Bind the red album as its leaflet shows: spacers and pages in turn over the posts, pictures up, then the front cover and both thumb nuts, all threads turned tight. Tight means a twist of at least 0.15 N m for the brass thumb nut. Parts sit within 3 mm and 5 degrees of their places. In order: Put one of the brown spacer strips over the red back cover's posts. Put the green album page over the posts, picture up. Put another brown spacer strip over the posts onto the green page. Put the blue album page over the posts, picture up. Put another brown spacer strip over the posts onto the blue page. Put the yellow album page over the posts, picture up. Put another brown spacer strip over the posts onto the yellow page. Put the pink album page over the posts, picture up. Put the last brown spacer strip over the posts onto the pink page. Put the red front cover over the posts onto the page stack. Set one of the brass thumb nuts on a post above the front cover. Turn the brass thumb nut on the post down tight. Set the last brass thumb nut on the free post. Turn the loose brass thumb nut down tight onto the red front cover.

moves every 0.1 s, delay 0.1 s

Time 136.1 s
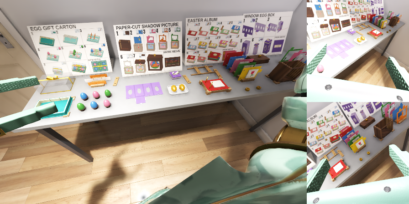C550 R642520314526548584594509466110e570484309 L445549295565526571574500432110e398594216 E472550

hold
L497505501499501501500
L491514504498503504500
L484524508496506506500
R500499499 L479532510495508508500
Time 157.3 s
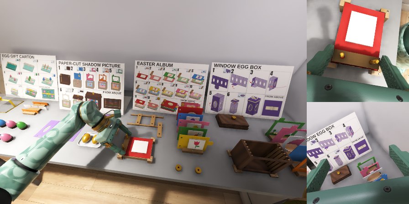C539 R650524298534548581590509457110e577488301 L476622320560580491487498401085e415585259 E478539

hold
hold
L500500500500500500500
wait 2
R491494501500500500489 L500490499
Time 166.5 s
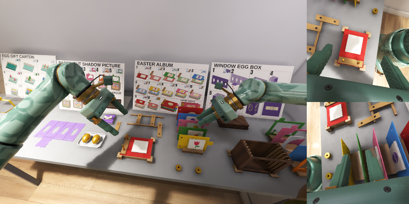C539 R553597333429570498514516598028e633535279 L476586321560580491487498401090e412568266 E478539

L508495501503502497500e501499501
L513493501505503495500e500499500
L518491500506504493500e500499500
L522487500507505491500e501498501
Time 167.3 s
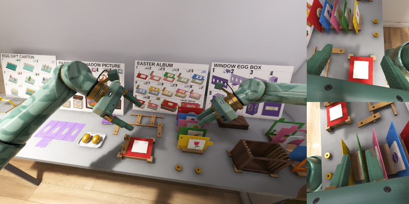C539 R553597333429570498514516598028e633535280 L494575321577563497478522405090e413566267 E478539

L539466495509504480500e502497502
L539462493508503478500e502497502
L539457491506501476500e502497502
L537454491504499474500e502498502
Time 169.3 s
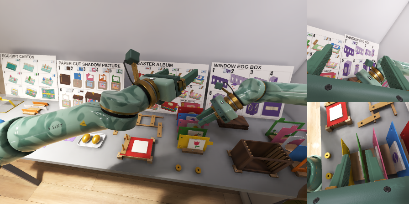C539 R553597333429570498514516598028e633535280 L524547334564505577575472440090e420557274 E478539

L487545494484488515500e504494503
L485542490486489516500e503494502
L485537488487491516500e504494502
L485533487489493516500e504495502
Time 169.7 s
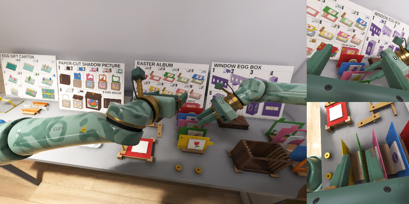C539 R553597333429570498514516598028e633535280 L518565330547535581588480458090e421555274 E478539

L485528487491495515500e503495502
L485524488492496514500e503496502
L487519489494496512500e503497502
L490514491495497510500e503497501
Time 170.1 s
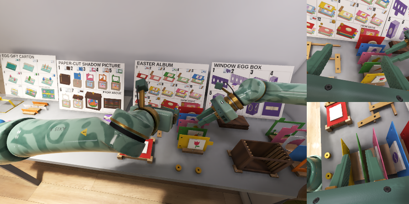C539 R553597333429570498514516598028e633534279 L512575325533552579594494465090e422553275 E478539

L493510493496498507500e502497501
L495506495498499505500e501498501
L497503497499500503500
hold
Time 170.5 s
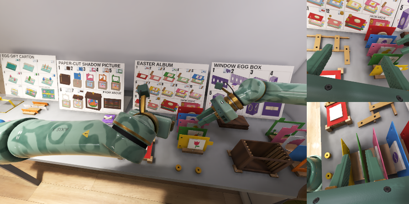C539 R553597333429570498514516598028e633534279 L510578322527557577594500467090e423552275 E478539

hold
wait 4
L501499499
hold
hold
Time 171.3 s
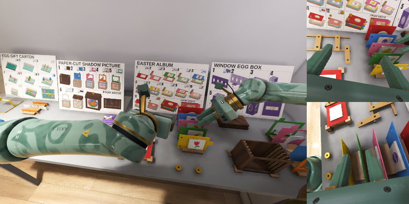C539 R553597333429570498514516598028e633534279 L510578322527557577594500467090e423552275 E478539

hold
R505509497500500500497
R510519495
R512527493499499500500
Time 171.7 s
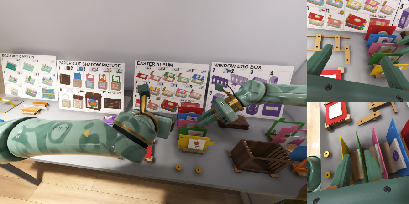C539 R555601332429570498514516598025e633534279 L510578322527557577594500467090e423552275 E478539

R512531493
R507528494
R503520496500500500500
R500510497
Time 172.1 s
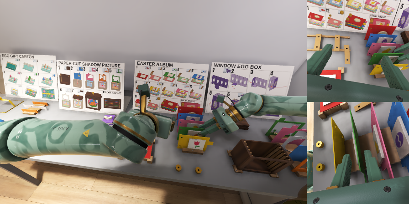C539 R558612330428570497512517598025e633538280 L510578322527557577594500467090e423552275 E478539

R500503498
R500500499
R500500499500500500495
hold
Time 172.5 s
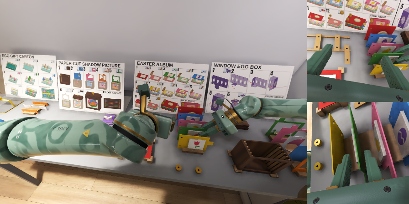C539 R558613329428570497513517598021e633538280 L510578322527557577594500467090e423552275 E478539

R500499500
hold
hold
R500499500500500500480
hold
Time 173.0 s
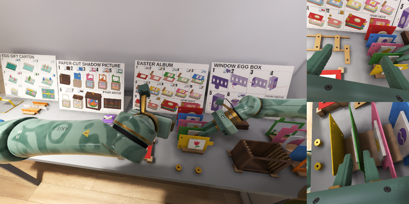C539 R558613329428570497512517598006e633538280 L510578322527557577594500467090e423552275 E478539

hold
R500500499
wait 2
R500487502
R501472505
R501458507
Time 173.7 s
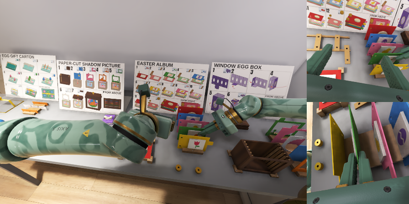C539 R558610330428570497513517598006e633535279 L510578322527557577594500467090e423552275 E478539

R500451507
R497453507497500501500
R493461505493501502500
R487476502489502503500
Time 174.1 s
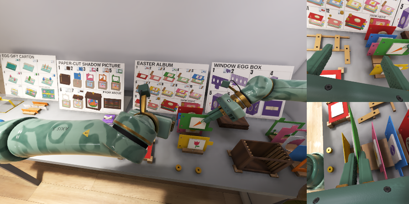C539 R558591333428570495513520597006e633531278 L510578322527557577594500467090e423552275 E478539

R482490498485502504500
R479498496483503505500
R479501496482503505500
R478502496482503505500
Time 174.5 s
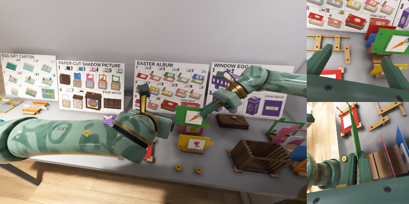C539 R550587332424563483515542590006e632542284 L510578322527557577594500467090e423552275 E478539

R478502496482503505500
R478501495482503505500
R478501495482503505500
R478501496482503505500
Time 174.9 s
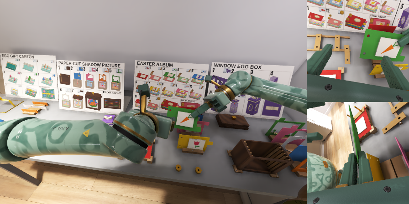C539 R541588330419551471515565574006e628557289 L510578322527557577594500467090e423552275 E478539

R478501496482503505500
R478500496482502504500
R479500497482503504500
R478500497483503505500
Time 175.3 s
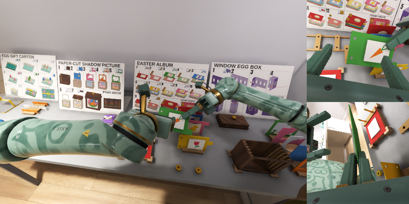C539 R532588329415537462512584553006e622568293 L510578322527557577594500467090e423552275 E478539

R479501497483503505500
R479501497482503505500
R480501497483503504500
R484500498486502503500
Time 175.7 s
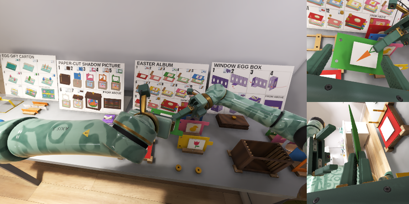C539 R523589328411520458508595529006e616576295 L510578322527557577594500467090e423552275 E478539

R488499498490502503500
R494500499495501502500
R498500499
hold
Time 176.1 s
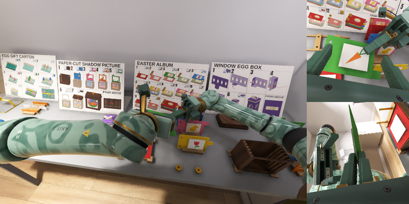C539 R519589328410512458505598517006e614579296 L510578322527557577594500467090e423552275 E478539

hold
L500507502500500500496
L501514504500500500492
L502519505
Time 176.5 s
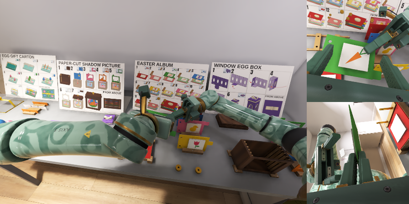C539 R518589328410512458505598517006e614579296 L510581323527557577594500467082e423554275 E478539

L503520504
L502516503500500501500
L501511502
L500505501
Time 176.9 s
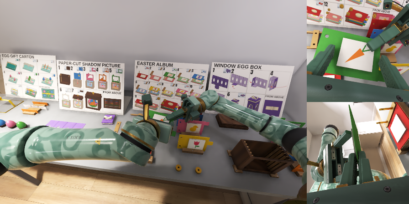C539 R518589328410512458505598517006e614579296 L511588325526558577594501467082e424558275 E478539

L500502499500500500497
hold
L500499499500500500497
hold
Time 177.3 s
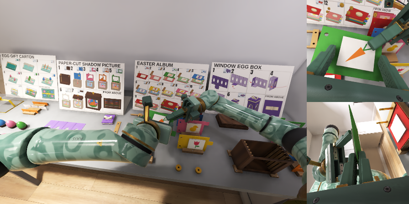C539 R518589328410512458505598517006e614579296 L511589325526558577594501467076e424559275 E478539

hold
L500500500500500500460
L500500500500500500460
L500500500500500500490
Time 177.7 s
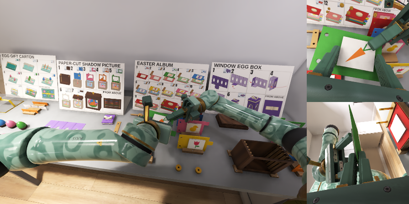C539 R518589328410512458505598517006e614579296 L511589325526558577594501467065e424559275 E478539

L500499499500500500490
L500499499500500500490
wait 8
R500499500500500499518
hold
L500499499500500500500
R500500499
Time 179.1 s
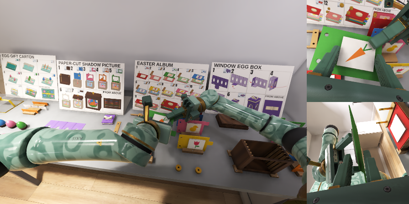C539 R518589328410513458506598517024e614579296 L511589325527558577594501467065e424558275 E478539

R505499501
R513498505
R523495510 L495501497
R531492514 L487503493499499500500
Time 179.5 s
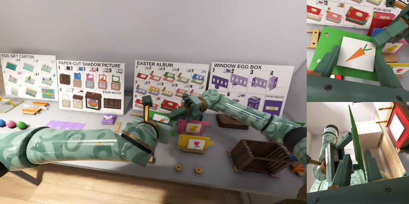C539 R522588329410513458506598517024e616577295 L511588325527558577594501467065e424559274 E478539

R534488515 L481510490497497500500
R534483515 L479520489495493501500
R529482513 L480529489493490502500
R521486510 L481532490491489502500
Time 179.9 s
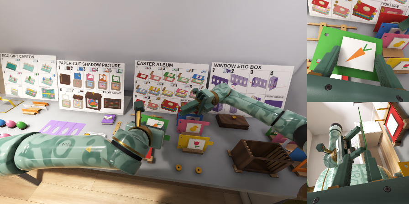C539 R536583336410513458506598517024e619571295 L503595321521562576596500473065e419562272 E478539

R513491506 L483530490491490501500
L486523492494492501500
L491514495496495501500
hold
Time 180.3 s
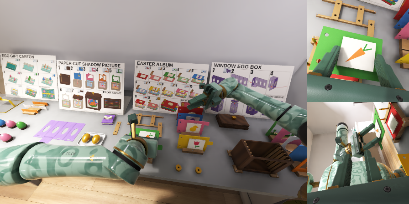C539 R541580338410513458506598517024e620569295 L496606317510570571599499486065e419566270 E478539

hold
L500499499
R500499499
L497500500
L491501501499500501500
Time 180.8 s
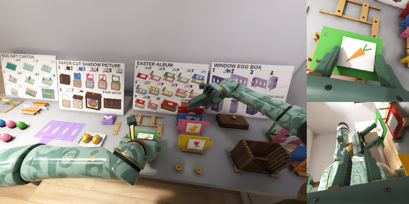C539 R541580338410513458506598517024e620569295 L496607317509571570599499487065e418566270 E478539

L487502502
L486502502
L490503502
L495504501
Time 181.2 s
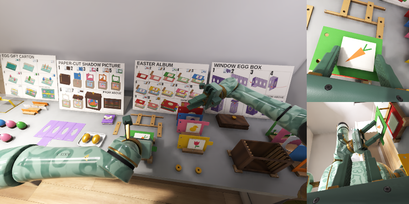C539 R541580338410513458506598517024e620569295 L490608318509572569599500487065e414566268 E478539

L499504500
hold
hold
hold
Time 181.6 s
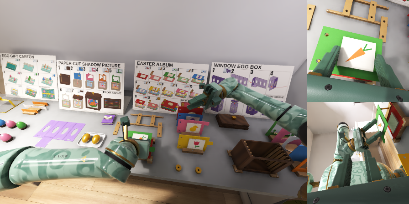C539 R541580338410513458506598517024e620569295 L490609318509572569599500487065e414566268 E478539

L500500500
L499501500
L499503500
L500505499
L500506499
L500507499
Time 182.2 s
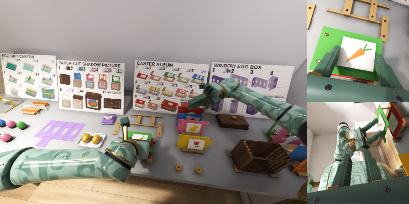C539 R541580338410513458506598517024e620569295 L490611318509572569599500487065e414568267 E478539

L500509500
L500509500
L500506499
L500502499
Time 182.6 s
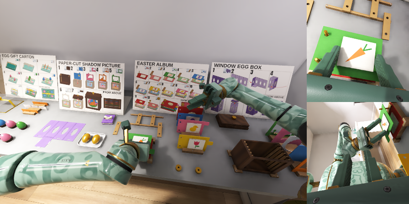C539 R541580338410513458506598517024e620569295 L490615318509572569599500487065e414570267 E478539

hold
hold
L500506500
L500513500
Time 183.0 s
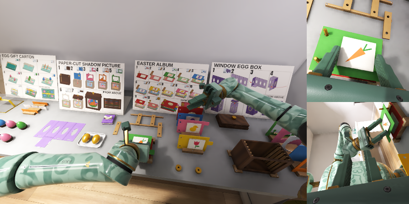C539 R541580338410513458506598517024e620569295 L490616318509572569599500487065e414570267 E478539

L500514499
L500510499500500500512
L500506499
hold
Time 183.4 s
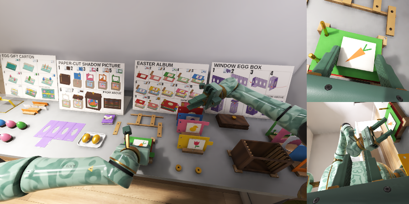C539 R541580338410513458506598517024e620569295 L490621318509572569599500487077e414573266 E478539

hold
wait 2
R502502501504500499500 L500486500
R504505503508499498500 L500472500
R506508505513498497500 L500464501
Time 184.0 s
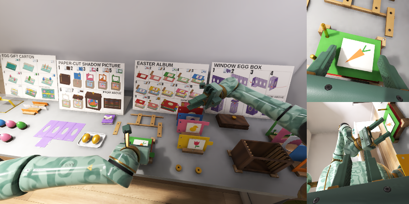C539 R542581339411516458507597522024e620569296 L490615318509572569599500487077e414570267 E478539

R507510506516497496500 L500465504500500501497
R508510507518497496500 L498477515
R508510507518497496500 L497492527500500500492
R508510507518497495500 L495505540
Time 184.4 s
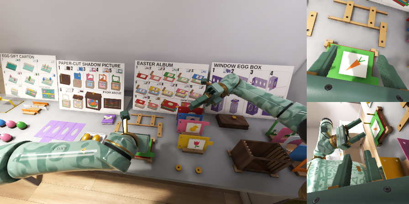C539 R545585342414531460510588546024e619567297 L489606324508572569599501487066e414563269 E478539

R508510508518498495500 L494510549501500500492
R508510508518498496500 L493513553
R508510508518497496503 L493513553501500499491
R507509508518497495500 L493513553501500499500
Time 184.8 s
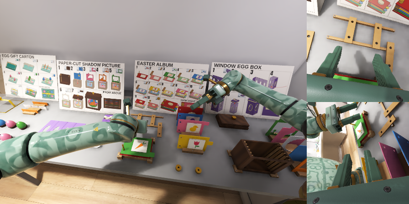C539 R548590345417546467513572568027e621565296 L486611346508572569599500488049e419564271 E478539

R508509508518498495500 L493512550501500500496
R508509508518498496500 L495509541
R508510508518497496500 L497507529
R508509508518497495500 L498504515502500499500
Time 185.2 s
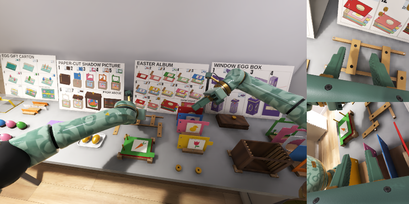C539 R551594349422559478514550585027e623563294 L484615364508572569599500488045e429564275 E478539

R508509508518498495500 L499501505
R508508508517498496500
R508508508516498496500
R506506507514498497500
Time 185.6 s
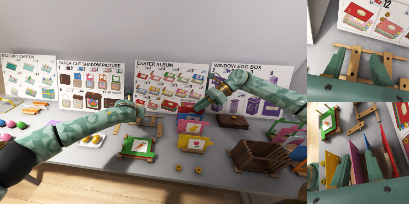C539 R555598353427567492514526596027e625560292 L483616365509570570599500488045e429565275 E478539

R504504505510498498500
R503502502505499499500
R501500500502500499500
hold
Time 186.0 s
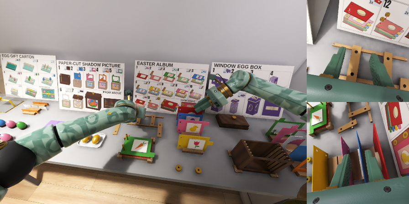C539 R556599354428570497512517598027e627558291 L483616365509570570599500488045e429565275 E478539

hold
L500507499500500500497
L500515500499500500493
L500520500
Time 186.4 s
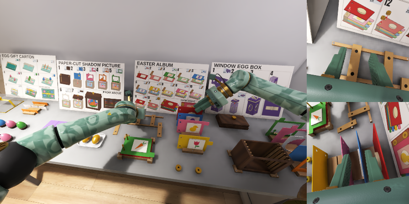C539 R556599354428570497512517598027e627558291 L483619365509571570599500488038e430567275 E478539

L500520499
L500515499
L501510499
L500505500
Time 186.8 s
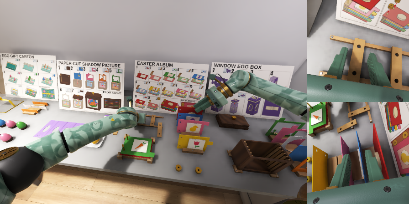C539 R556599354428570497512517598027e627558291 L483626365509571570599500488038e432570274 E478539

L500501500
hold
L500499499500500500494
hold
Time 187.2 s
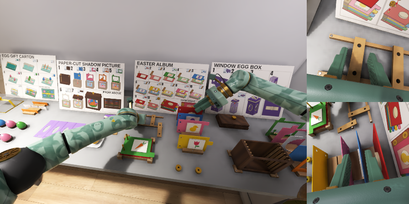C539 R556599354428570497512517598027e627558291 L483626365509571570599500488032e432570274 E478539

L500499500500500500468
hold
hold
L500500499
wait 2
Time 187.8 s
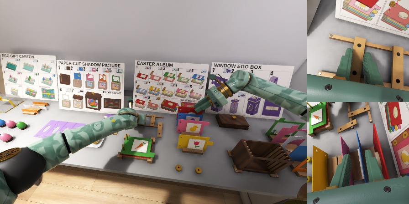C539 R556599354428570497512517598027e627558291 L484626365509571570599500488021e432570274 E478539

L500488499
L500476497
L500470487
L500472475
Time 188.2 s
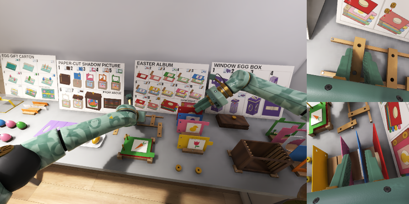C539 R556599354428570497512517598027e627558290 L484618363509571570599500488021e428567274 E478539

L500479462
L501487453
L502491449
L502492448
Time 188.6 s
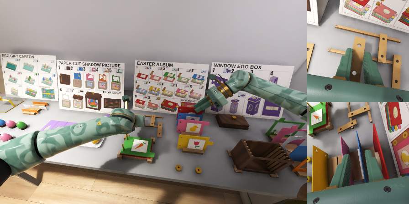C539 R556599354428570497512517598027e627558291 L484611345509571570599500488021e417565270 E478539

L501492449
L501492451
L501494461
L501496471
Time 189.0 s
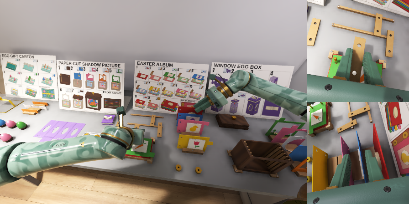C539 R556599354428570497512517598027e627558291 L485608325509571570599500488021e410566266 E478539

L500499484
L500500494500500500500
hold
hold
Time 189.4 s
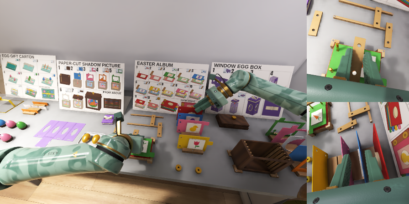C539 R556599354428570497512517598027e627558291 L485608321509571570599500488021e410566266 E478539

L489501501
L478502502500500501500
L474502503
L477502502
